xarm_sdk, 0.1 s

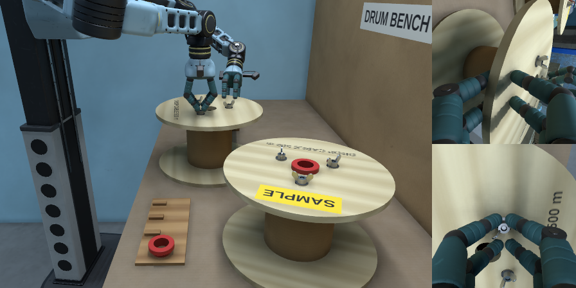R 437 -144 1011, 0 0 -100, -99 -15 0, 2, tips 19 -9 131, 19 9 130, -19 9 131, -19 -8 130. L 511 39 979, -5 -83 -55, -3 -55 83, 12, tips 19 14 128, 19 -14 129, -19 -14 129, -19 14 129. Base. Camera 571 -1084 1299, -9 91 -40, 100 10 0
right.set_servo_cartesian([437.0, -143.7, 1011.5, 179.9, 0.2, -81.3])
right.set_gripper_position(19)
right.move_thumb(18.5, -9.5, 130.8)
right.move_index(18.6, 9.2, 130.4)
right.move_middle(-18.6, 8.8, 131.1)
right.move_ring(-18.6, -8.3, 130.4)
left.set_servo_cartesian([510.8, 38.5, 979.3, 123.5, 0.2, -3.6])
left.set_gripper_position(93)
left.move_thumb(18.8, 14.5, 128.3)
left.move_index(18.6, -13.9, 128.8)
left.move_middle(-18.6, -14.3, 129.4)
left.move_ring(-18.6, 14.4, 128.6)
base.move(0.0, 0.0, 0.0)

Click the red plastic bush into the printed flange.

right.set_servo_cartesian([435.6, -158.9, 1034.3, 179.8, 0.2, -72.2])
right.set_gripper_position(434)
right.move_thumb(18.5, -38.0, 131.4)
right.move_index(18.6, 37.5, 131.1)
right.move_middle(-18.6, 38.8, 131.2)
right.move_ring(-18.6, -38.2, 131.1)
left.set_servo_cartesian([510.6, 38.6, 979.5, 124.1, 0.2, -3.6])
left.set_gripper_position(140)
left.move_thumb(18.8, 18.5, 128.3)
left.move_index(18.6, -17.4, 128.8)
left.move_middle(-18.6, -17.9, 129.4)
left.move_ring(-18.6, 18.5, 128.6)
